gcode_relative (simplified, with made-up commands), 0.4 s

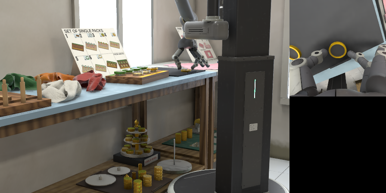R 510 -83 35, 0 5 -100, -17 -99 -5, 60, tips 0 -43 169, 30 121 160, 0 40 170, -30 125 157. Base. Camera -1518 1248 277, 87 -45 -17, -46 -89 -1

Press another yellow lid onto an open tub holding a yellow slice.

G91 G1 X0.2 Y-0.1 Z-12.8 A0.0 B0.0 C0.0 S50.7
M100 (thumb) 0.0 3.7 -5.8
M100 (middle) 0.0 -6.8 -8.9
